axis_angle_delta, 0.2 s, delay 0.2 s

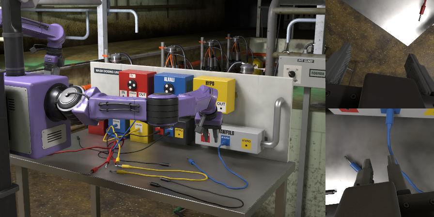R 554 -487 116, 51 12 -85, 24 -97 1, 27. L 442 230 282, -6 13 -99, -91 -42 0, 94. Base. Camera -1001 -1210 610, 83 51 -22, 52 -86 0

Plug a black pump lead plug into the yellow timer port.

right position: -13.5 2.0 -0.8; rotation: -0.11 0.21 0.97 33.6
left position: 0.0 0.0 0.0; rotation: 0.43 -0.90 -0.10 0.1
